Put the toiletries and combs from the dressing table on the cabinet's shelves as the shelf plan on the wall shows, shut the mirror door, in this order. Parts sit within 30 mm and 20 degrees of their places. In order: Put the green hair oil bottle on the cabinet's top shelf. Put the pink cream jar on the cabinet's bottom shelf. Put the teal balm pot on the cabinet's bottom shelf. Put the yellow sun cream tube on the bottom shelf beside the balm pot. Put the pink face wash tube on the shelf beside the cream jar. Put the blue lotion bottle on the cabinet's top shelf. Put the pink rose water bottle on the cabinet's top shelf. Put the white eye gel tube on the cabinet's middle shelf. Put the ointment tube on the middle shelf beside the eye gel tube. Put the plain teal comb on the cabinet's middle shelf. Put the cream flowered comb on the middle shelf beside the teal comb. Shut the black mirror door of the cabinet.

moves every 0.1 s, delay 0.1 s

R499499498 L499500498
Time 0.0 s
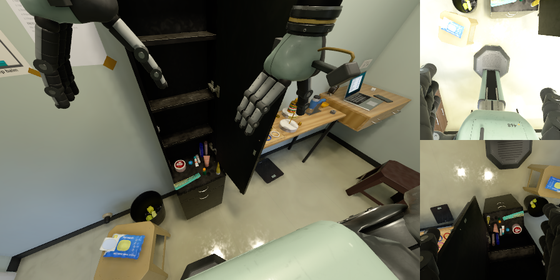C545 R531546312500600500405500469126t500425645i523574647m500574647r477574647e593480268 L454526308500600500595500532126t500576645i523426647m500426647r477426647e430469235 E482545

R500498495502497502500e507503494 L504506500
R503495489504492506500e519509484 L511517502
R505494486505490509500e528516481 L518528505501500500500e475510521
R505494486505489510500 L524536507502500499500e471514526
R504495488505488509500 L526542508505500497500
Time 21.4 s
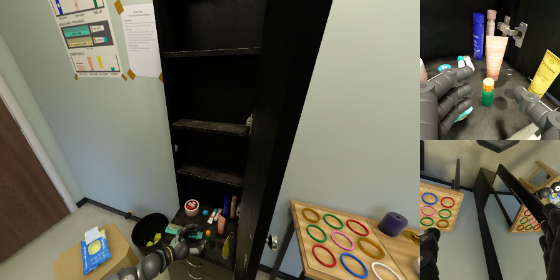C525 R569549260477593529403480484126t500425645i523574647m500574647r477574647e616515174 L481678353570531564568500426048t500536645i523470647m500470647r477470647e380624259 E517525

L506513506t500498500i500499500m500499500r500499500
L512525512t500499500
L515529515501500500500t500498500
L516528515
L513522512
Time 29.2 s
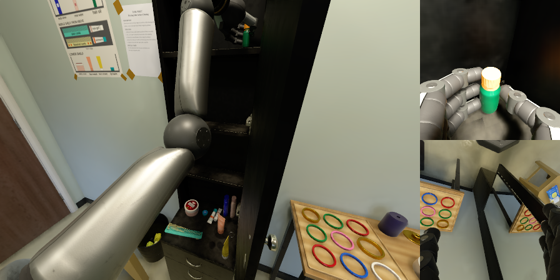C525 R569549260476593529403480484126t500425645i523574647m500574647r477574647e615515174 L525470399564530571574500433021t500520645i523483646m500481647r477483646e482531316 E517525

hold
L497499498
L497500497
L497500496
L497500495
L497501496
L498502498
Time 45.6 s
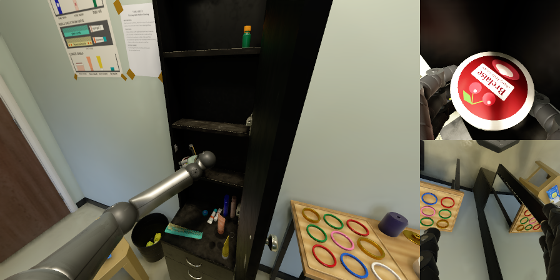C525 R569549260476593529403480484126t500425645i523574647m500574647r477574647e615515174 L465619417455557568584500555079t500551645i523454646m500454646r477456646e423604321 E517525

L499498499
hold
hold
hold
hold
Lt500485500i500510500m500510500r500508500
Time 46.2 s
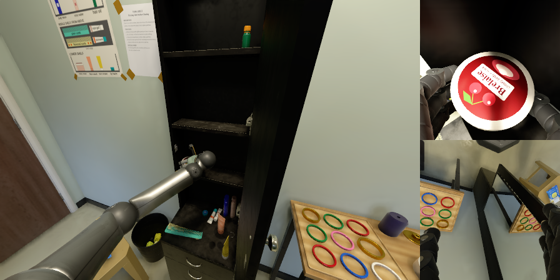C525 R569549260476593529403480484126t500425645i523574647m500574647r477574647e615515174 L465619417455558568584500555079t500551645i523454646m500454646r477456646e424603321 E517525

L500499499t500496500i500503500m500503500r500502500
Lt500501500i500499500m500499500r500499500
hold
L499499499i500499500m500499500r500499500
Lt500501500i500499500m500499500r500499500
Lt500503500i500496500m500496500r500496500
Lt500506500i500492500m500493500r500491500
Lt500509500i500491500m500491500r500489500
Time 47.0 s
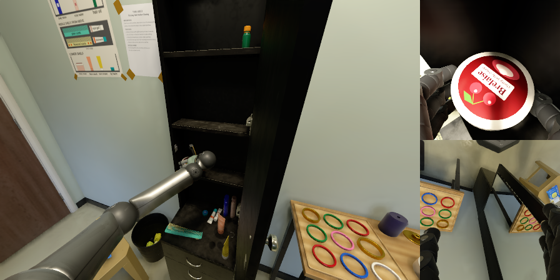C525 R569549260476593529403480484126t500425645i523574647m500574647r477574647e615515174 L465619417455558568584500555086t500555645i523451647m500451647r477453646e424603321 E517525

Lt500505500
Lt500501500
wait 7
L500498498
L503492493
L507486486
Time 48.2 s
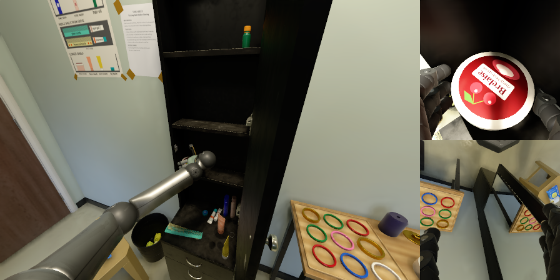C525 R569549260476593529403480484126t500425645i523574647m500574647r477574647e615515174 L465619417455558568584500555098t500559645i523443647m500443647r477443646e424603321 E517525

L510483478
L511483473
L509487471
L506492471500501499500e493496500
L504496474500503499500e489499498
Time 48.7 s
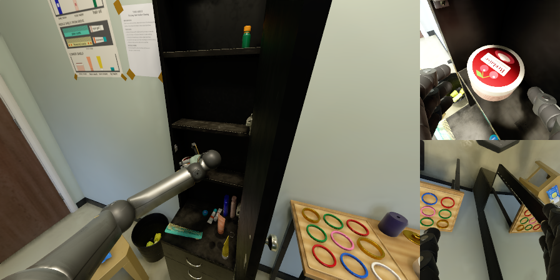C525 R569549260476593529403480484126t500425645i523574647m500574647r477574647e615515174 L470612406455557569584500555098t500559645i523443647m500443647r477443646e422602322 E517525

L502498478500504499500e490503496
L501500487e495505496
hold
L500500500500500500500
hold
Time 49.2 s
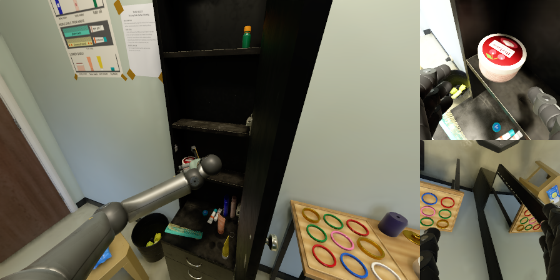C525 R569549260476593529403480484126t500425645i523574647m500574647r477574647e616515174 L472611397459558571586498551098t500559645i523443647m500443647r477443646e418603320 E517525

L499499499t500488501i500509501m500509501r500509501
Lt500482502i500512501m500512501r500512501
Lt500482502i500512501m500512501r500512501
Lt500485500i500512500m500512500r500512500
Lt500490499i500512500m500512500r500512500
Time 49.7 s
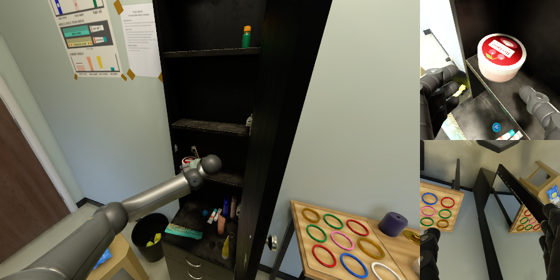C525 R569549260476593529403480484126t500425645i523574647m500574647r477574647e616515174 L472611397459558571586498551075t500546646i523453647m500453647r477453647e418603320 E517525

Lt500493498i500511499m500511499r500511499
Lt500495499i500508499m500508499r500511499
Lr500511498
Lr500511498
Lr500511498
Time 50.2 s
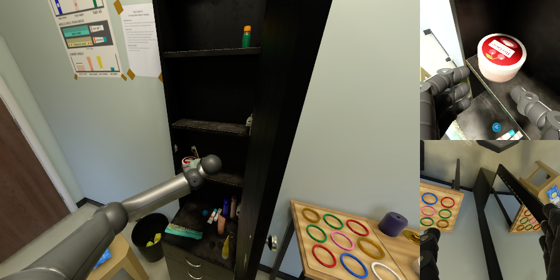C525 R569549260476593529403480484126t500425645i523574647m500574647r477574647e616515174 L472611397459558571586499551051t500535645i523466647m500467647r477469646e418603320 E517525

Lr500511497
Lr500511497
Lr500510496
L500499496500501500500r500510496
L500500485501506499500r500510496
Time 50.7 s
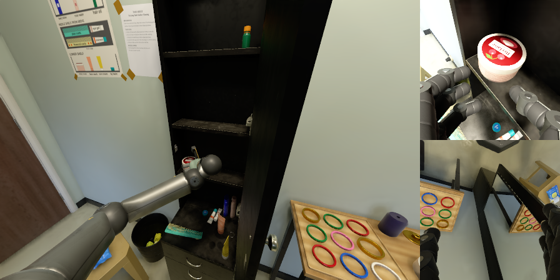C525 R569549260476593529403480484126t500425645i523574647m500574647r477574647e616515174 L472611397459558571586498551050t500535645i523467646m500467646r477485642e418603320 E517525

L500503473501511499500r500510495
L499510466502515498500r500509495
L499516466503518498500r500509495
L497522472503518499500r500509494
L496527477503518500500r500509494
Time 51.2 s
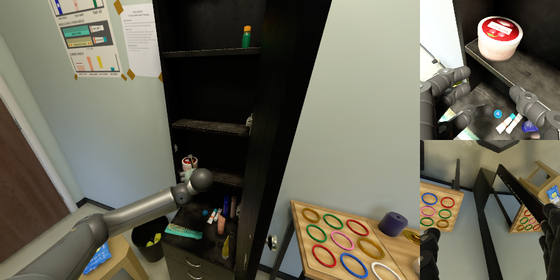C525 R569549260476593529403480484126t500425645i523574647m500574647r477574647e616515174 L473615384477556579595495531049t500535645i523467646m500467646r477499635e405608312 E517525

L496529483503518500500r500508494
L496529488503518501500r500508493
L495528491503518502500r500508493
L495526492502517502500r500507493
L494527494502516502500r500507493e497534442
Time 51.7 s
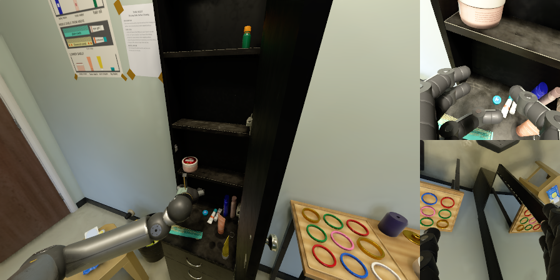C525 R569549260476593529403480484126t500425645i523574647m500574647r477574647e616515174 L472630376505552585600496497049t500535645i523467646m500467646r477511626e389617291 E517525

L492530496502517503500r500507493
L492530497502518504500r500505493
L493532497501518504500
L494532498500518504500r500502496e479481497
L495532499499518505500r500501496
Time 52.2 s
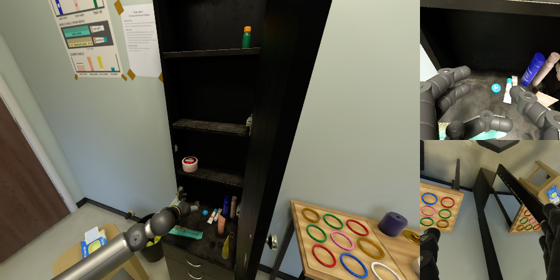C525 R569549260476593529403480484126t500425645i523574647m500574647r477574647e616515174 L469646374529551581593503465049t500535645i523467646m500467646r477520616e383623271 E517525

L497533501498518505500r500501496
L498533503497518505500r500500496
L499533507496518504500r500500496
L501535511495518504500r500500496
L507534518494518503500r500500496
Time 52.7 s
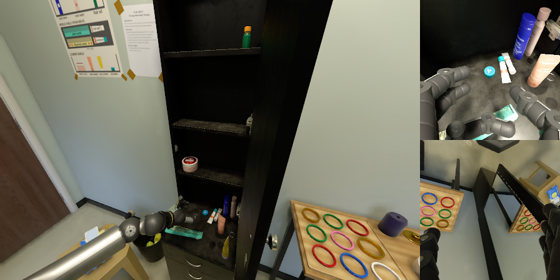C525 R569549260476593529403480484126t500425645i523574647m500574647r477574647e616515174 L468665376549558565576508435049t500535645i523467646m500467646r477521610e379617275 E517525

L511531526494518503500
L516524533494516502500
L520517538494514501500
L520509537496510500500
L517505531498506500500
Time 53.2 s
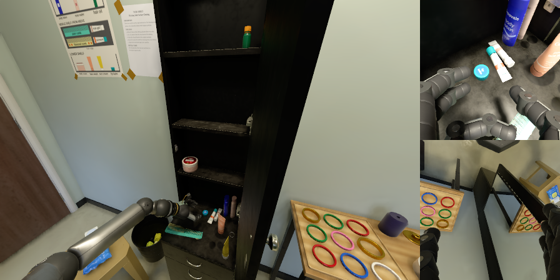C525 R569549260477593529403481484126t500425645i523574647m500574647r477574647e616515174 L475681390563566540552502415049t500535645i523467646m500467646r477521606e396619296 E517525

L510502519499503501500
hold
hold
hold
L502513502
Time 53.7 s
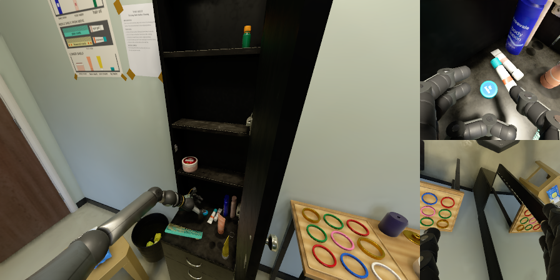C525 R569549260477593529403480484126t500425645i523574647m500574647r477574647e616515174 L480682399566567535547500411049t500535645i523467646m500467646r477521606e407616306 E517525

L505527504
L507531504500499499500
L507529504
L506524503500500500500
L505517502
